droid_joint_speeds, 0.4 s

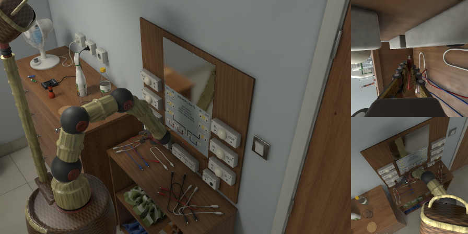R joints -5 21 61 69 82 57 -58, 599 279 95, 9 84 -53, -1 -53 -85, 11. Torso joints 236. Base. Camera -299 -1181 1513, 49 63 -60, 79 -62 0

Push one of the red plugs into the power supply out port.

[-0.04, 0.11, -0.03, -0.10, 0.03, -0.02, 0.02, 1.00, 0.000, 0.000, 0.000, 0.000]
